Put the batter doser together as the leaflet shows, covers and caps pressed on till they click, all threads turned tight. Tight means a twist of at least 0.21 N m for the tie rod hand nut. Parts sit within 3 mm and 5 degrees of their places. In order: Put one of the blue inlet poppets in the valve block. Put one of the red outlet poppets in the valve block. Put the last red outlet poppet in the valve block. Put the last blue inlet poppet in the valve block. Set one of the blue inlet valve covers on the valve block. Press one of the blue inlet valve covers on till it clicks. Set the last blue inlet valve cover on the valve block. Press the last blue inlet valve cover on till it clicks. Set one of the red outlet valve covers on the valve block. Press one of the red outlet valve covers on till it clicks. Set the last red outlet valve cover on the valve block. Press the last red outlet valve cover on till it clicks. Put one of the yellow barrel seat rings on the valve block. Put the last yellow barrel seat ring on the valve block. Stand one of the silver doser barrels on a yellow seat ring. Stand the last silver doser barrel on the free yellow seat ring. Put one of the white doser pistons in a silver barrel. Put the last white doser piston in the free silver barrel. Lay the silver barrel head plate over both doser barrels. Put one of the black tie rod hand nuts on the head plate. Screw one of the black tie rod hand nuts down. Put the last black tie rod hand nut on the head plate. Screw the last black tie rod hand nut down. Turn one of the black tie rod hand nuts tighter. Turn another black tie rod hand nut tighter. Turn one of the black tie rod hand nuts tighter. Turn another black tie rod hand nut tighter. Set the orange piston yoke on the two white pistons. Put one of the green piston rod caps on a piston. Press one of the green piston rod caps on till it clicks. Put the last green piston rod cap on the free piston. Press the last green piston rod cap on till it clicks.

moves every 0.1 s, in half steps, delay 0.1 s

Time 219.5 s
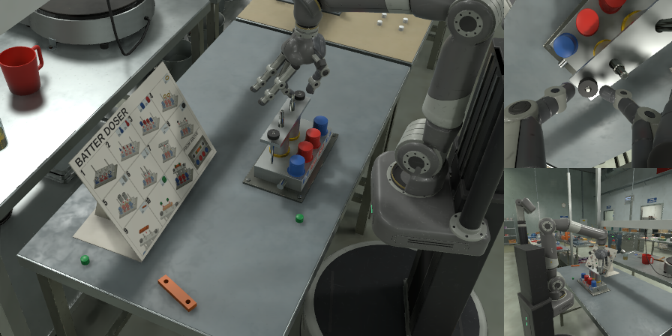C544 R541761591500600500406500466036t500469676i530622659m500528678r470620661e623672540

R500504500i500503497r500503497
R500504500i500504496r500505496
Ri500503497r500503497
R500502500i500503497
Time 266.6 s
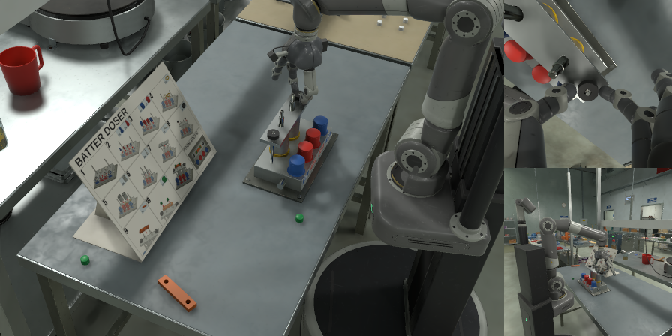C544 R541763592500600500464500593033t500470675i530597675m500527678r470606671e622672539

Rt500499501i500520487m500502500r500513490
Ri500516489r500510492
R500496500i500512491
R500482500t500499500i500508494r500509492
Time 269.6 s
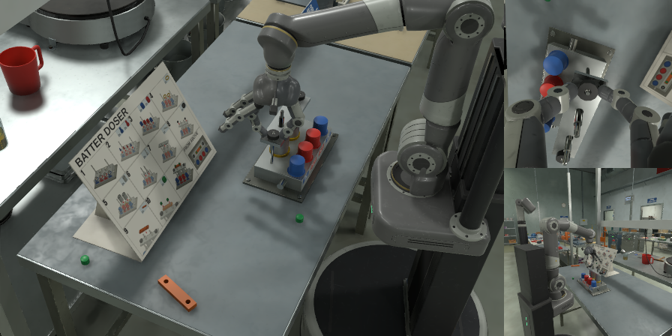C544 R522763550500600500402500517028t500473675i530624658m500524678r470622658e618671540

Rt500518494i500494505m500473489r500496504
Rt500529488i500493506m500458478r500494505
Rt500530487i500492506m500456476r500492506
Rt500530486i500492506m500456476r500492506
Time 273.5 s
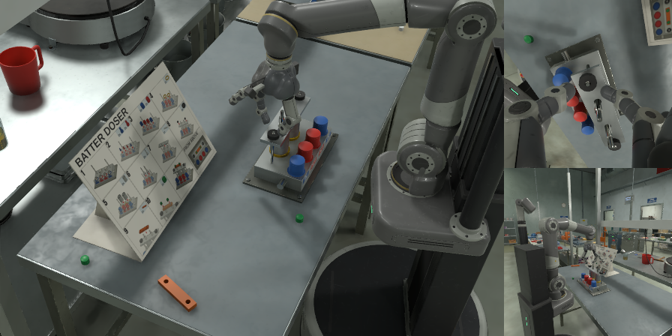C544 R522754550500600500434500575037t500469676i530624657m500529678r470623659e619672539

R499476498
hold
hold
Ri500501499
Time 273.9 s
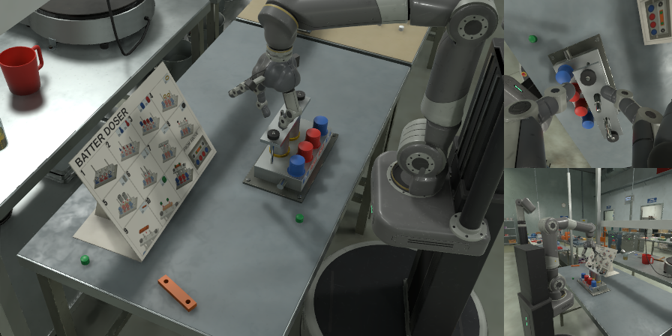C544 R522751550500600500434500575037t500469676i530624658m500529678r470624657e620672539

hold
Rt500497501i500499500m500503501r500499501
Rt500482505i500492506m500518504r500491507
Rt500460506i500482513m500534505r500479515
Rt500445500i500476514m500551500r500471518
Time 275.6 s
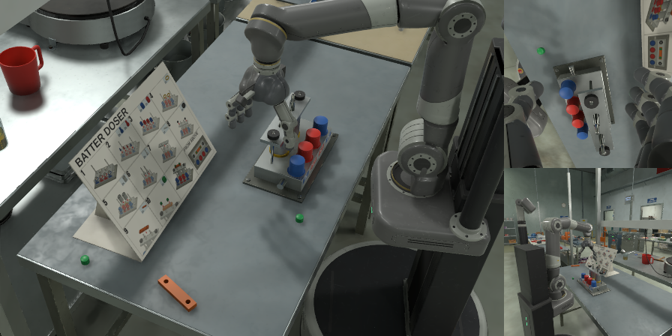C544 R512752533501600500420500560123t500424676i530569678m500570678r470570678e609672540

R449532413501460502500t500507500i500488500m500489500r500489500
R450532415498456501500t500508500i500488500m500489500r500488500
R450532415498454501500t500508500i500488500m500489500r500488500
R448532414498452501500t500509500i500488500m500489500r500488500
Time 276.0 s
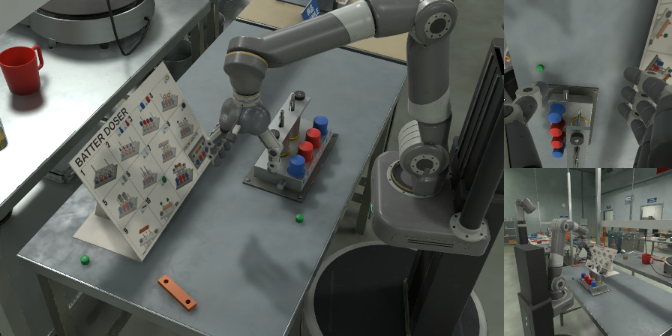C544 R501760514501600501405501531102t500432676i530555678m500557678r470556678e594674541

R449532413498450501500t500510500i500488500m500489500r500488500
R449534413499450503500t500510500i500488500m500488500r500488500e422528494
R450534415499450503500t500511500i500488500m500488500r500488500
R448534416498450501500t500511500i500488500m500488500r500488500
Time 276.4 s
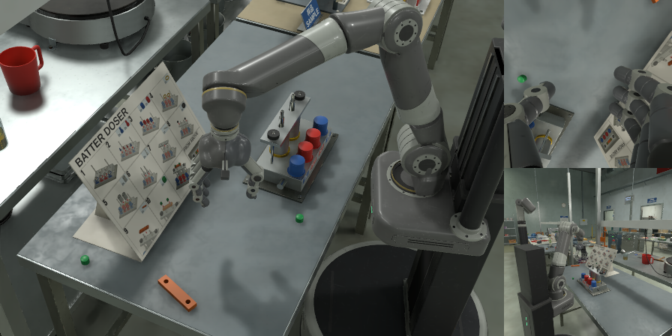C544 R488768492501600501401501488075t500444677i530539678m500542678r470541678e576681539

R449534413498452501500t500510500i500488500m500488500r500488500
R450534415499454503500t500511500i500495500m500489500r500495500
R450536415499454503500t500512500i500495500m500494500r500495500
R451540417499458503500t500512500i500498500m500496500r500496500
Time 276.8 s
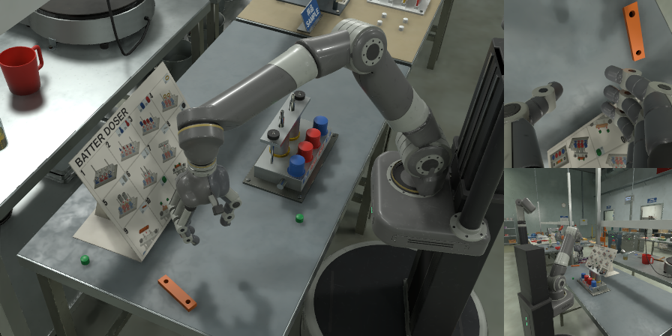C544 R479775475501600500409501458054t500454677i530531678m500531678r470533678e558692531

R449544418499462503500t500513500
R454544424498466501500t500503499i500498500m500497500
R459548433498472501500t500512496i500493498m500493498r500493498
R469546451499480503500t500503499i500499500m500499500r500499500
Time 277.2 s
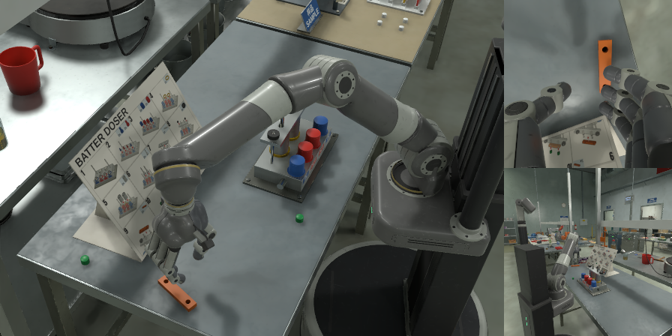C544 R469785458501600500423501436041t500464676i530528678m500528678r470529678e545708519

R482538471499486503500t500512498i500496499m500496499r500495499
R491524489t500500502i500503501m500503501r500503501
R497510497t500500501
hold
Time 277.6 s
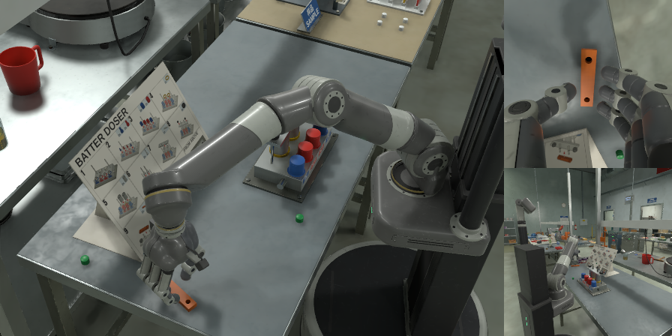C544 R466791453500600500428500431035t500469676i530528678m500528678r470527678e542713515

Ri500502500m500502500
R499500503500498500500
hold
R500500500
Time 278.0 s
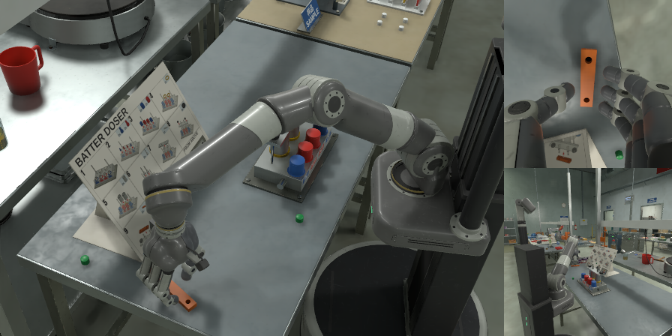C544 R466791454500600500428500430038t500468676i530529678m500529678r470529678e542712516

R502508499
R502526499
R501536502
R501530502500498500500
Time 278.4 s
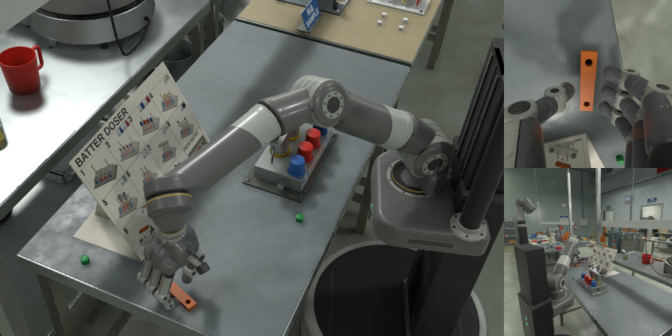C544 R466796454500600500428500430038t500468676i530529678m500529678r470529678e542713516

R500518500
hold
Rr500501500
Rt500504500i500496500m500496500r500496500
Rm500495500r500495500
Rt500505500i500495500
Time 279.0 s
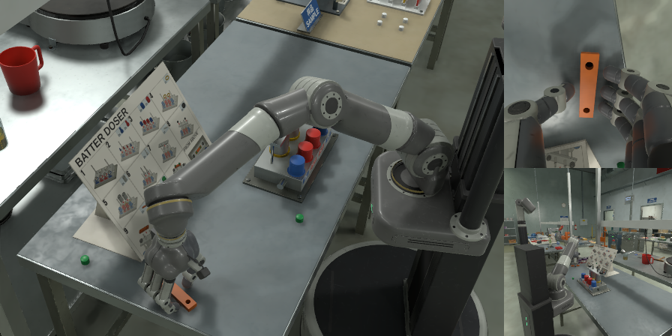C544 R466798453500600500429500430036t500469676i530528678m500528678r470527678e541714516

Rt500505500i500495500m500495500r500495500
Ri500496500m500495500r500495500
Rt500505500i500496500
Ri500496500m500495500r500495500
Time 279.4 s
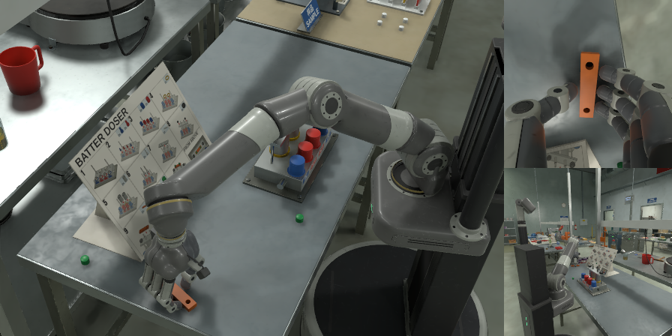C544 R466798454500600500429500430024t500474676i530522678m500521678r470521678e541714516

Rt500504500i500496500m500495500r500495500
Rt500499500i500495500m500495500r500495500
Rt500502500i500499500m500499500r500500499
Rt500505498i500499499m500499499r500499499
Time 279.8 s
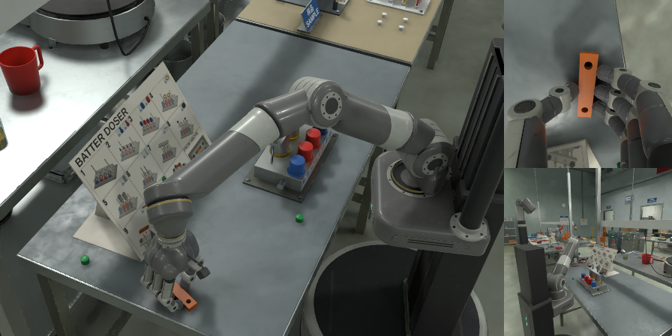C544 R466798453500600500429500430021t500474676i530519678m500519678r470518678e541714516

Rt500509497i500498499m500498499r500498499
Rt500510497r500497499
Ri500497499m500496499r500496499
Ri500496499
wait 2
R501484502500502500500
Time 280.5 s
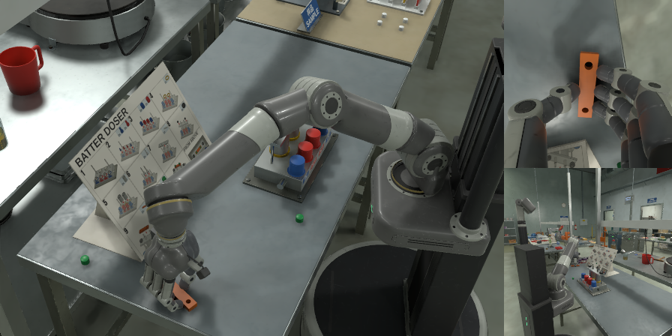C544 R466798454500600500429500430020t500476675i530520678m500519678r470519678e541714516

R503464507500504500500
R512440521500508500500
R522428538500512500500e529452535
R533424558500518500500e541438552
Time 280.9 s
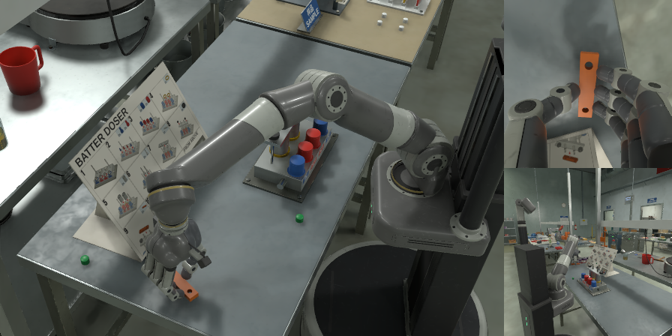C544 R470784460500600500424500435020t500476676i530520678m500519678r470519678e545707520

R539430572500520500500
R545438580500522500500
R548446586501524497500
R549450588501526497500
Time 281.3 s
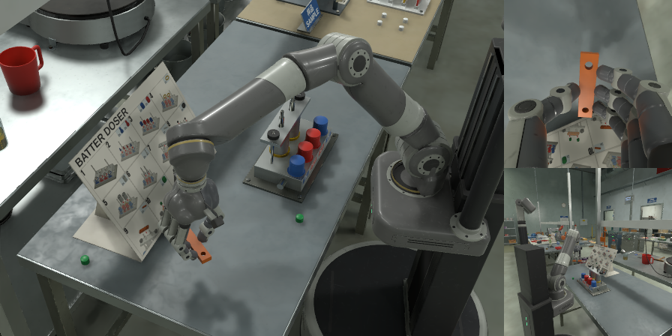C544 R478773475499600500415499448020t500476676i530520678m500519678r470519678e559691532

R550454589501528497500
R550456591501530497500
R550460591500530500500
R550462591500532500500
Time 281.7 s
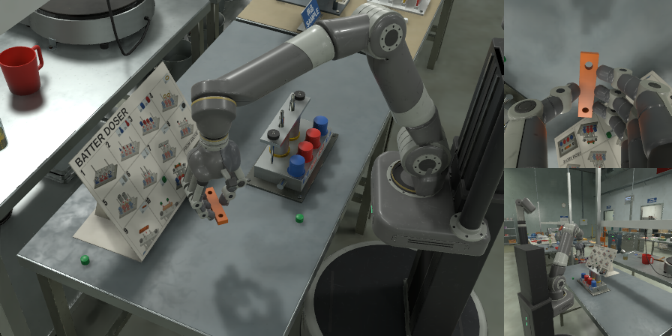C544 R489763495499600499405499468020t500476676i530520678m500519678r470519678e577680540

R551464593501532497500
R551466593501532497500
R551466593501530497500
R553466592501530497500
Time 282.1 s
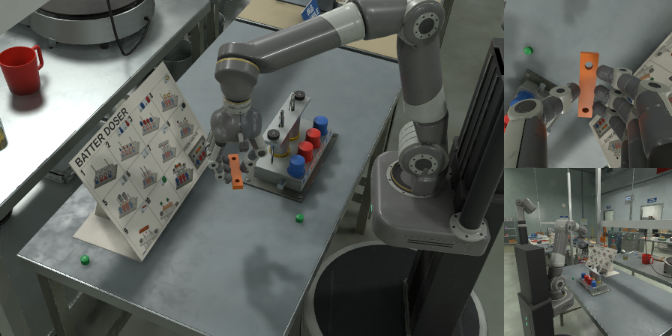C544 R501755516499600499400499492020t500476676i530520678m500519678r470519678e596674542

R551470593501530497500
R551470593501530497500
R551470593501530497500
R552474595502528499500
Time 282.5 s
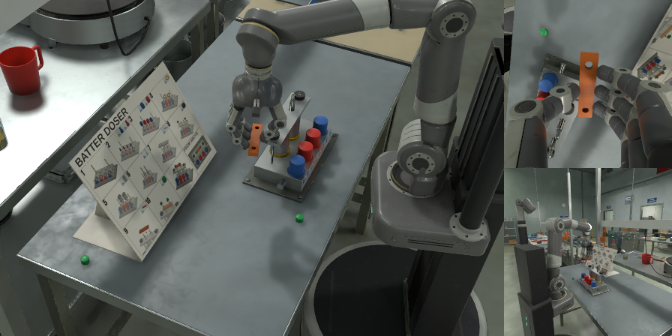C544 R512749537499600499401500516020t500477676i530520678m500519678r470519678e611672540

R553476597502526499500
R553478597501524497500
R550484596501522497500
R548496590502518499500
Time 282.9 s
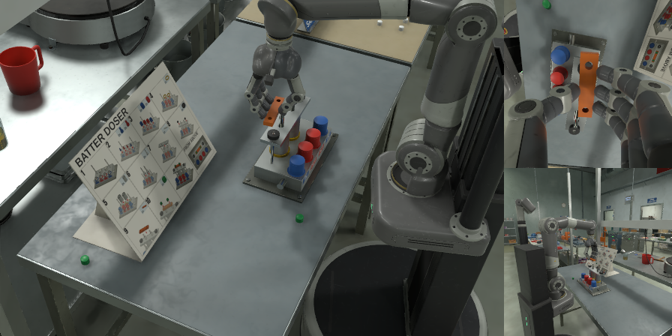C544 R525744560499600500407499536020t500477676i530520678m500519678r470519678e621672537

R545506580502514499500
R529518555501510497500
R514526531501506497500
R504518514
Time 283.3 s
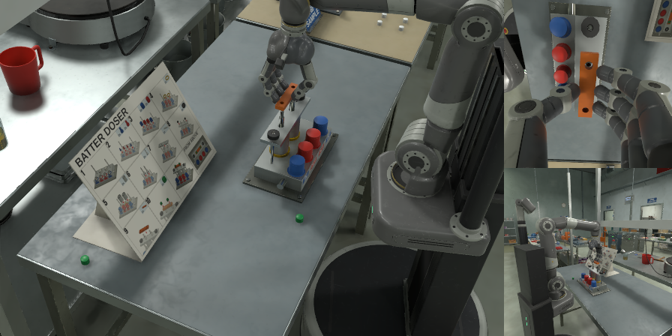C544 R531748571500600500409500542020t500477676i530520678m500519678r470519678e624672537

hold
R500500500
hold
hold
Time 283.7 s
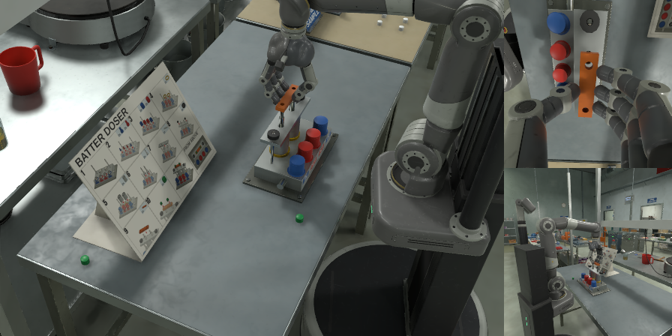C544 R531749571500600500409500542020t500477676i530520678m500519678r470519678e623672537

R502502499501498502500
R501506497
R501508497499498503500
R500512500
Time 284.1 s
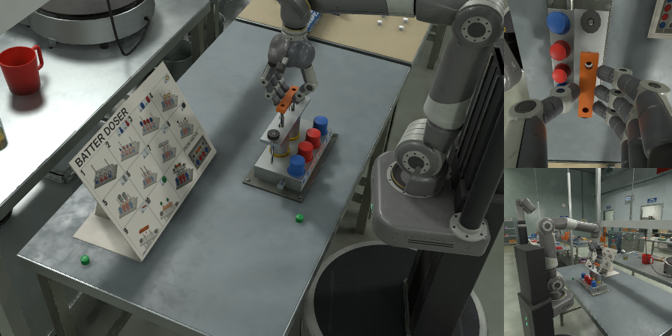C544 R531750571499600500409499540020t500477676i530520678m500519678r470519678e624672536

R501514502
R500514500
R500514500
R500514500
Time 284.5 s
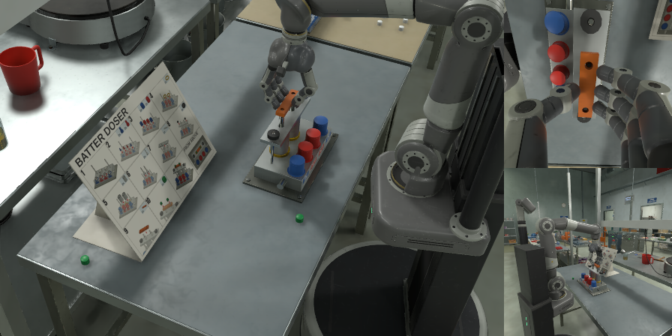C544 R531753571499600500408499540020t500477676i530520678m500519678r470519678e624672536

R500512500
R500510500t500507498m500495498
hold
R500502500
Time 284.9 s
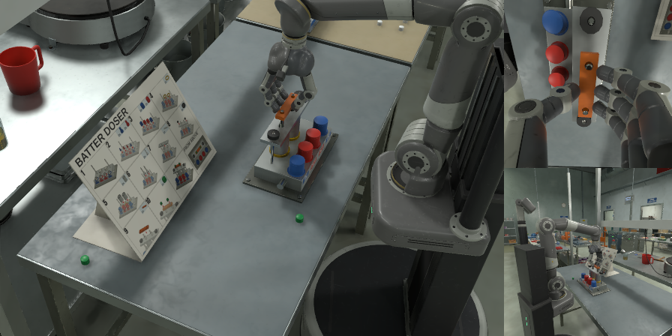C544 R531756571499600500408499540020t500476676i530520678m500519678r470519678e624672537

hold
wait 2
Rt500504499i500498499m500498499r500498499
Rt500501500i500499500m500499500r500499500
Rt500498500i500502500m500502500r500502500
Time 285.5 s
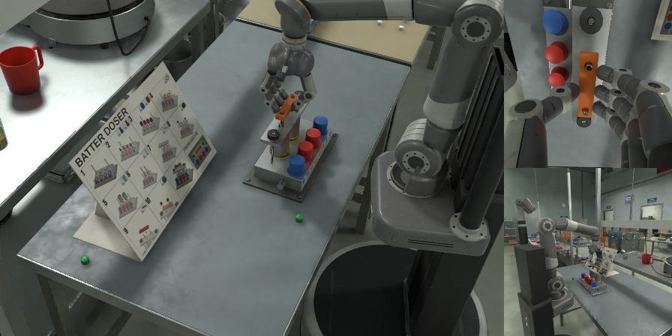C544 R531756571499600500408499540020t500476676i530520678m500519678r470518678e624672537

Rt500497500i500503500m500503500r500503500
Rt500496500i500504500m500504500r500505500
Rt500495500i500506500m500507500r500507500
Rt500497500
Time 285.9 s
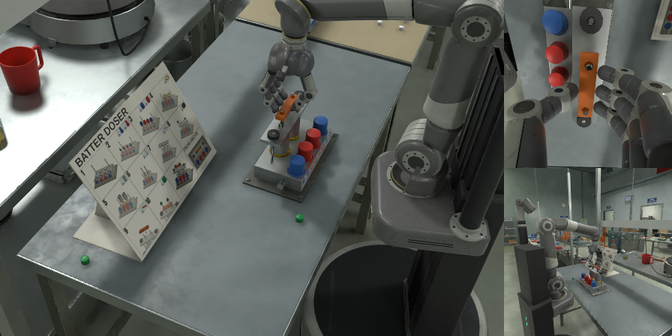C544 R531756571499600500408499540028t500472676i530524678m500523678r470523678e624672537

hold
Ri500502500r500502500
hold
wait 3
Re505500511
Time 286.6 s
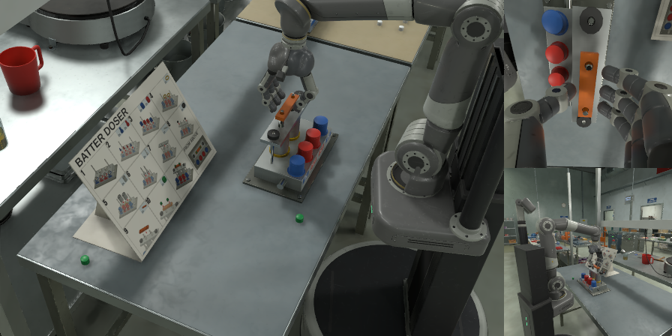C544 R531756571499600500408499540034t500470676i530527678m500527678r470527678e624672537

hold
Re504500514
hold
Re505500511
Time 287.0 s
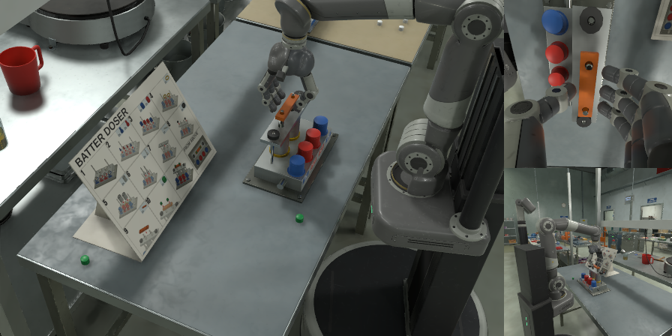C544 R531756571499600500408499540034t500470676i530528678m500527678r470527678e625672539

R500500500
Re504500514
R500498500
R500484500
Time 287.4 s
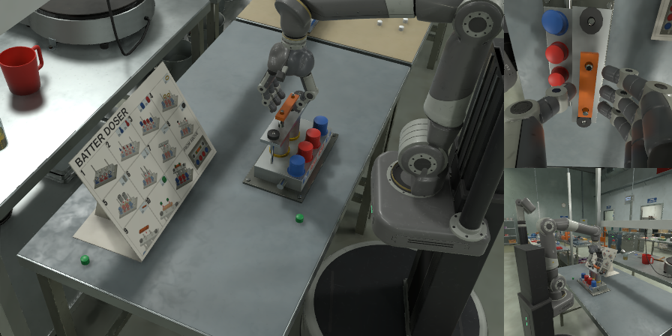C544 R531756571499600500408499540034t500470676i530528678m500527678r470527678e626672542

R499466498
R499450489
R498444477
R496462447500498500500
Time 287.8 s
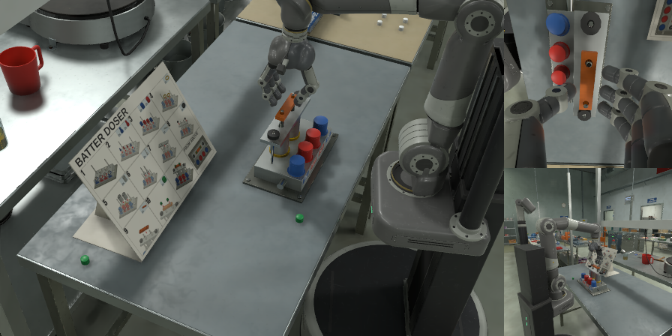C544 R531745568498600500408498540034t500470676i530528678m500527678r470527678e627672541

R493488417
R495512401503498501500
R500528399501496502500
R506538403
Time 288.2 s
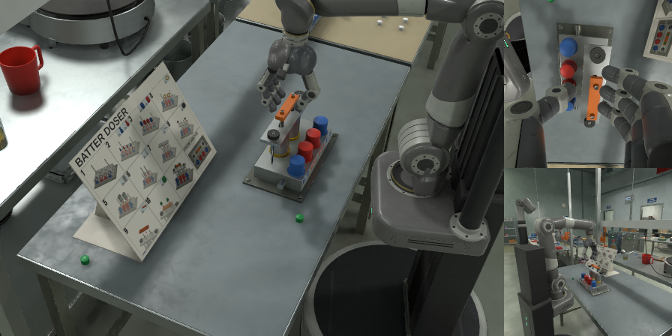C544 R530746551498600501408497539034t500470676i530528678m500527678r470527678e630672540

R510542405500496500500
R515548407501496502500
R520554414499496503500
R524562423
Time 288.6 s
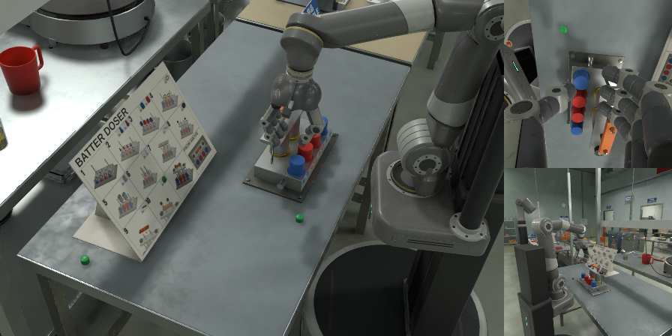C544 R534758527497600502407496536034t500470676i530528678m500527678r470527678e632673540

R523572430498496501500
R521582440499496503500
R519588450
R513588466498498501500
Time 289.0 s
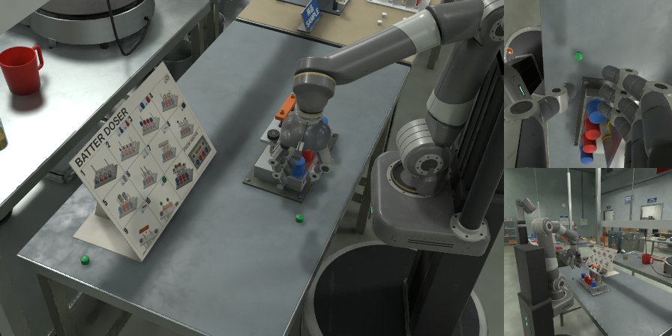C544 R538773515496600502406495534034t500470676i530528678m500527678r470527678e630672540

R506582480498496501500
R505564491
R504544498
R500522500
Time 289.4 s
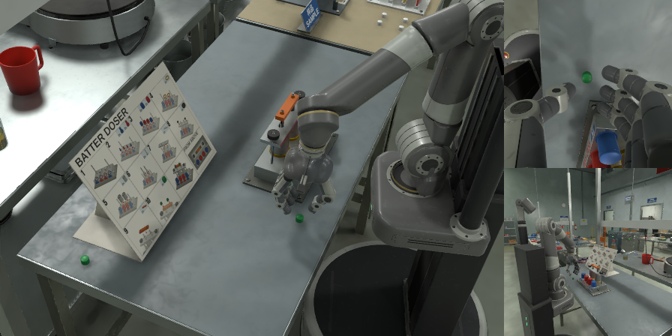C544 R540789510496600502405496532034t500470676i530528678m500527678r470527678e623672539

hold
hold
hold
hold
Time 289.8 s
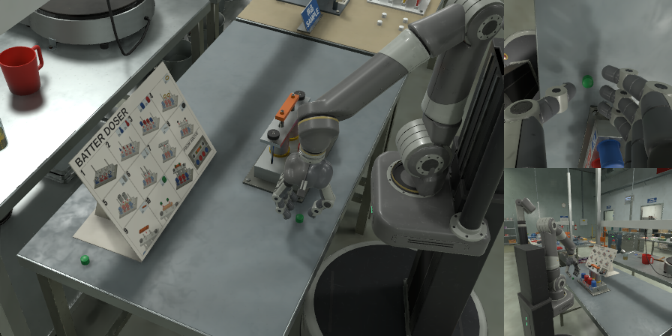C544 R539791510496600502405495532034t500470676i530528678m500527678r470527678e623672539

R501516502501500502500
R501532502
R500534500
R500526500
